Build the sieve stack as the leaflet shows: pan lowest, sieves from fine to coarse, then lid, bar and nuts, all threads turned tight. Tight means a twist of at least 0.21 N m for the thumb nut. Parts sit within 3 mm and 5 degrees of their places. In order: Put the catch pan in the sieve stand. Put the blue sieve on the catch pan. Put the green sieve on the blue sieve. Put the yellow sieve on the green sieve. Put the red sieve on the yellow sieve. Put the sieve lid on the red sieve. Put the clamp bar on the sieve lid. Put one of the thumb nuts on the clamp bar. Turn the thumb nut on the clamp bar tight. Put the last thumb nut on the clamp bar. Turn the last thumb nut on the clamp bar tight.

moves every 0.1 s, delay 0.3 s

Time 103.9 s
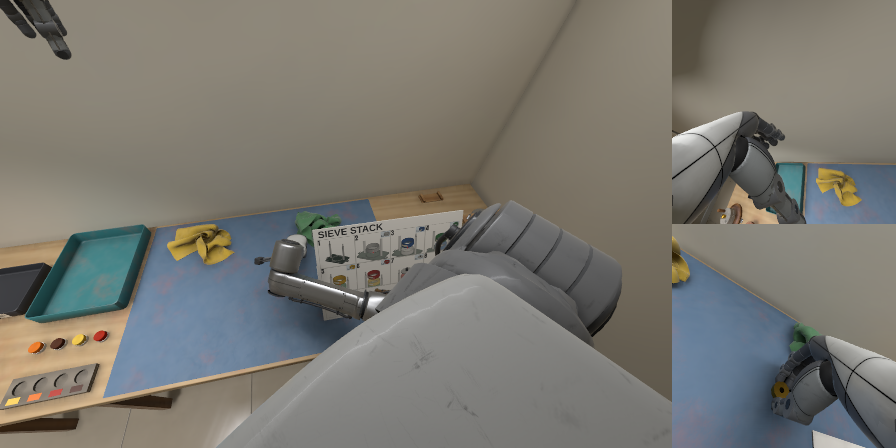C552 R466690365500600500503500600020t516534634i525570635m507569636r489564631e544643299 L402526359500600500569500427104t509510633i525388635m506387635r489387631e388509263 E457552

R500465500500503500500t500513496e493499507
R501454503500504499500t501515496e489498511
R502446508500505499500t501517495i498490497e485496515
R503444512500505500500t501519494i498489497m500492498e482495518
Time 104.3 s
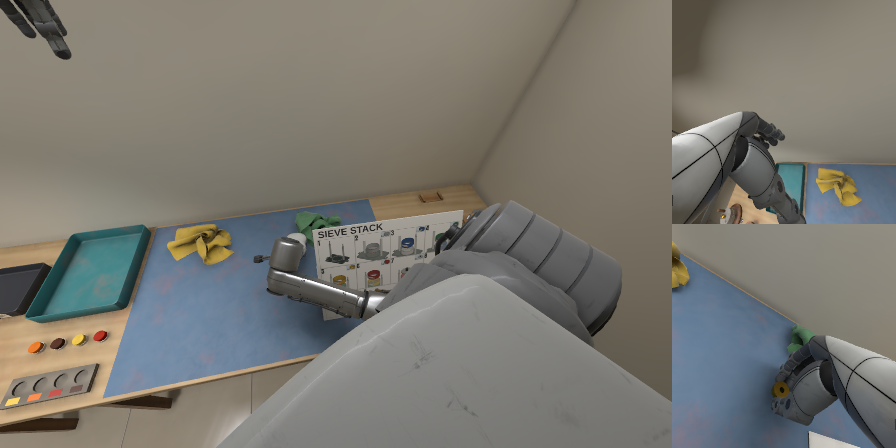C552 R466684365500600500504500600020t516533634i525570635m506569635r489563631e544643299 L402526359500600500569500427104t509510633i525388635m506387635r489387631e388509263 E457552

R507448519500505500500t501520493i499488496m500492497e484493523
R512454524500504499500t501520493e489492526
R520463528t501520494e498491526
R529471529t500517495i498490497m500493497e509492523
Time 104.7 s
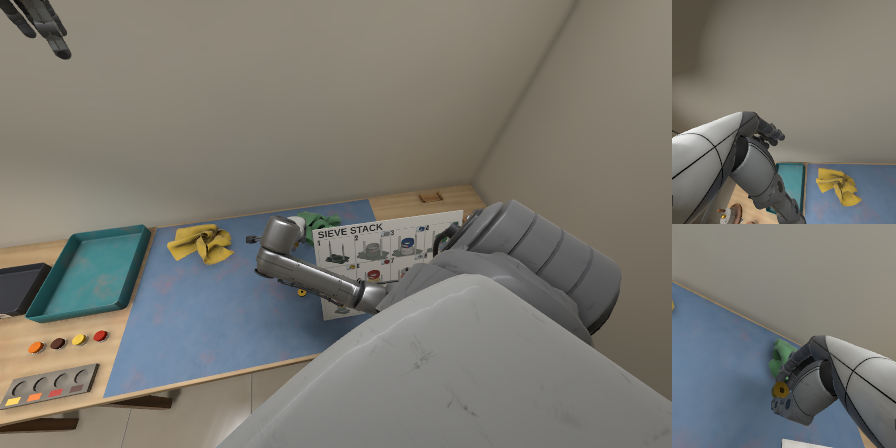C552 R467666368500600500510500599019t516533634i525569635m506569636r489563631e540642304 L402526359500600500569500427104t509510633i525388635m506387635r489387631e388509263 E457552

R540478525500499500500t500515496i498492498m500494498e522494517
R547482518t500517495i498491498e532495510
R553485511501498500500t500520494i499489497m500493497
R555485506501498499500t500520493i499488496m500492497
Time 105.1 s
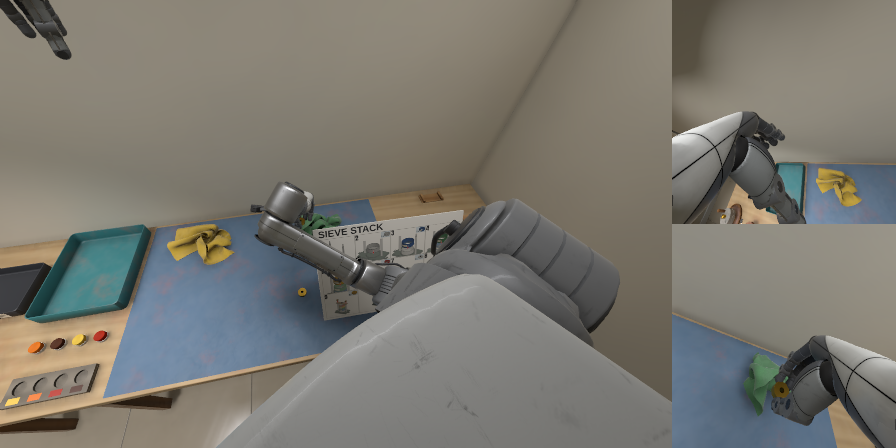C552 R476650381500600500513500599019t516533634i525569635m506568635r489563631e542638314 L402526359500600500569500427104t509510633i525388635m506387635r489387631e389509263 E457552

R557487501500498499500t500520493
R557489499500498499500t500520493
R557490498t500520493
R557490498500499500500t500520494e545490487
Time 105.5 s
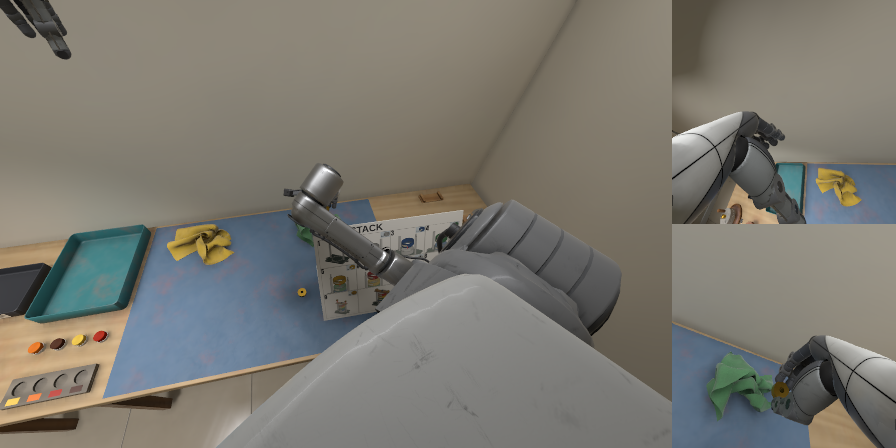C552 R498644385500600500510500599019t516534634i526569635m506569636r489563631e559637313 L402526359500600500569500427104t509510633i525388635m506387635r489387631e388509263 E457552

R556491499500499500500t500520494
R557492499500499499500t500520493
R557492500t500520493
R557493501t500520493
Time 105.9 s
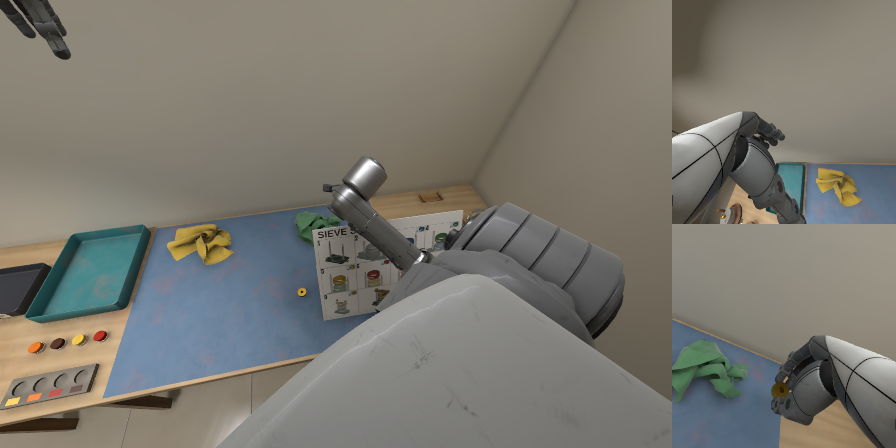C552 R521640385500600500508500600019t516533634i526569635m506569636r489563631e578633307 L402526359500600500569500427104t509510633i525388635m506387635r489387631e388509263 E457552

R557493503t500520493
R557494504501501500500t500520493
R557494504501502500500t500520493
R557495503501503500500t500520493
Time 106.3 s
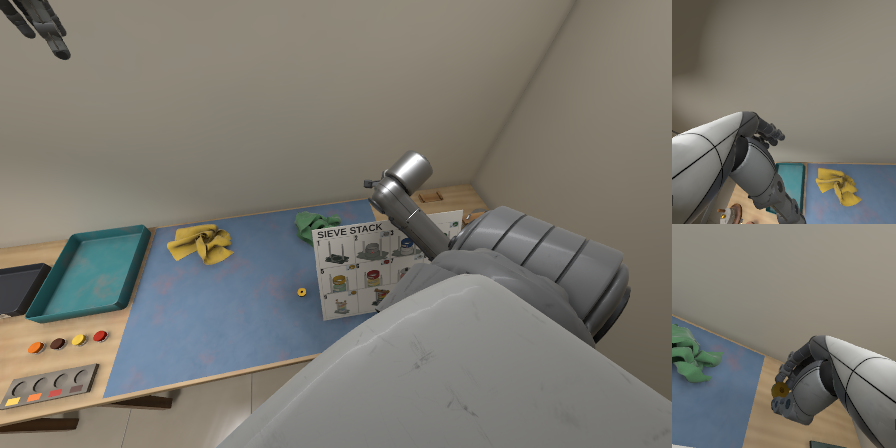C552 R544638386500600500507500600019t516534634i526569635m506569636r489563631e593628298 L402526359500600500569500427104t509510633i525388635m506387635r489387631e388509263 E457552

R557496503500504499500t500520493
R557497502500505499500t499520493e522484485
R557497500501506499500t499520493
R557497498501507500500t499520493
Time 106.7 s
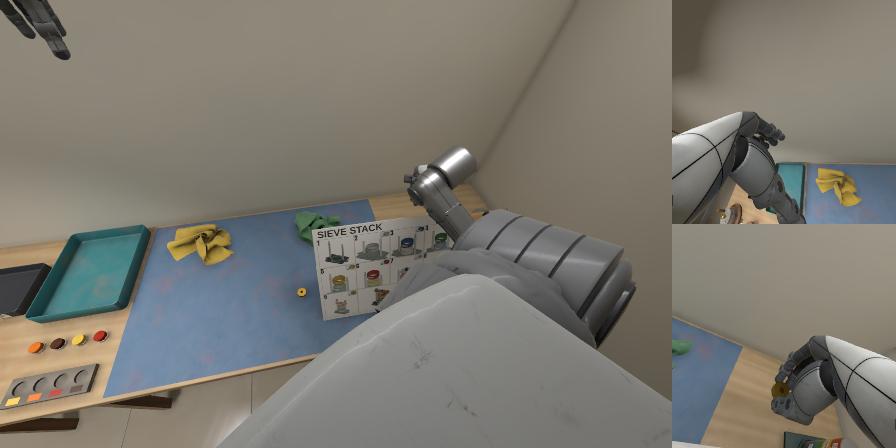C552 R568636388500600500510500600019t516534634i526569635m506569636r489563631e603622290 L402526359500600500569500427104t509510633i525388635m506387635r489387631e388509263 E457552

R557498496501508500500t499520493
R557499494500509499500t499520493
R558500492500509499500t499520493
R557500493501509499500t499519493
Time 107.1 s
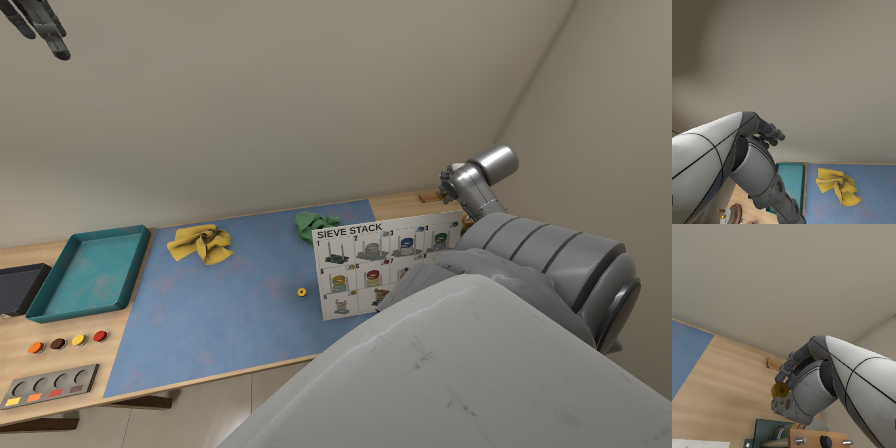C552 R591636389500600500518500598019t516534634i526569635m506569636r489563631e610616283 L402527359500600500569500427104t509510633i525388635m506387635r489387631e387509263 E457552

R557501494501508499500t499519493i498488496
R556502495500506499500t499519494
R551505496500504500500t499520494
R544508497t499520494
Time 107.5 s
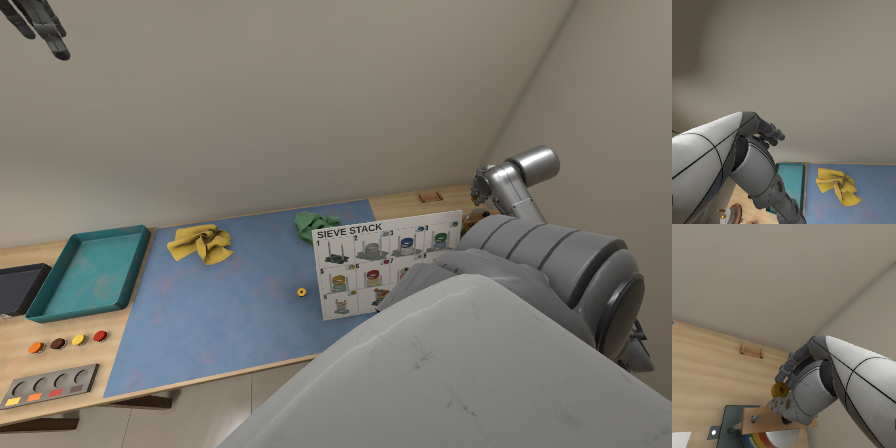C552 R615636387500600500530500595019t516533634i526569635m506569636r489563631e614612278 L402527360500600500569500427104t509510633i525388635m506387635r489387631e387509263 E457552

R530510498501499499500t499520494
R516510499t499520494
R505507499500498499500t499520493
Rt498517495i498490497
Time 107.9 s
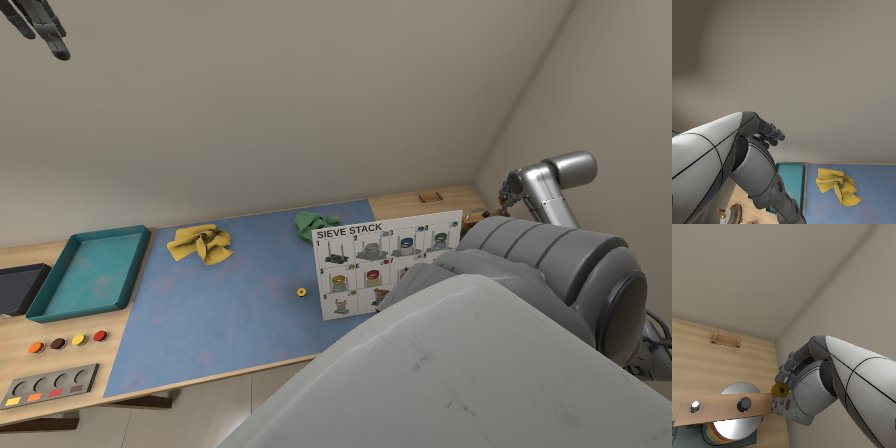C552 R635639386499600500535500594019t516533634i525569635m506568636r489563631e617608277 L401527360500600500569500427104t509510633i525388635m506387635r489387631e387509263 E457552

Rt498513496i498492498m501494497
Rt498513496
Rt498514496
Rt498514496
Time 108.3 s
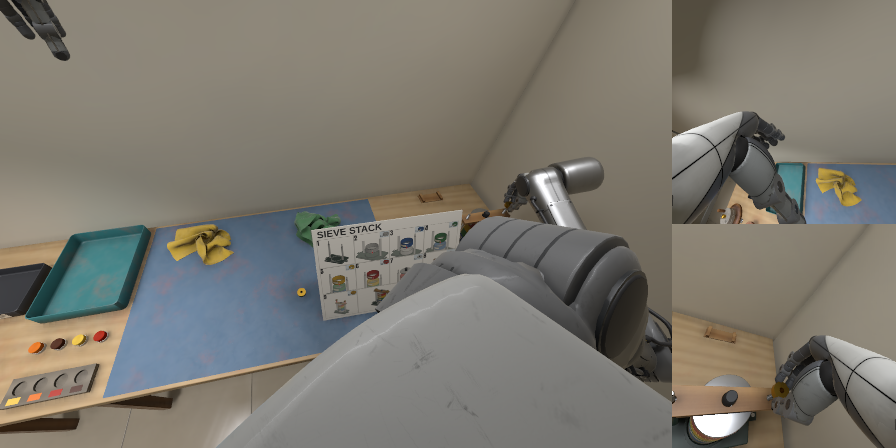C552 R637642386500600500532500595019t516533634i525569635m506568636r489563631e618608276 L401527360500600500569500428104t509510633i525388635m506387635r489387631e387509263 E457552

Rt498514496m499494498
R499499498t498514496
Rt498514496
Rt498514496
